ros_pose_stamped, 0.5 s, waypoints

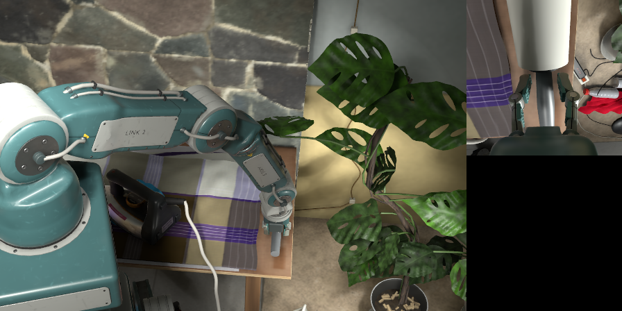R 288 -489 352, 19 -10 -98, -33 -95 3, 33. Camera -831 -107 1762, 69 -17 -70, -23 -97 1
pose: {position: {x: 0.2879, y: -0.4893, z: 0.3515}, orientation: {x: 0.981, y: -0.163, z: 0.103, w: 0.031}}
gripper: {position: 0.0326}

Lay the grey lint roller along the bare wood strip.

pose: {position: {x: 0.2774, y: -0.4846, z: 0.3818}, orientation: {x: 0.981, y: -0.162, z: 0.103, w: 0.032}}
gripper: {position: 0.0700}
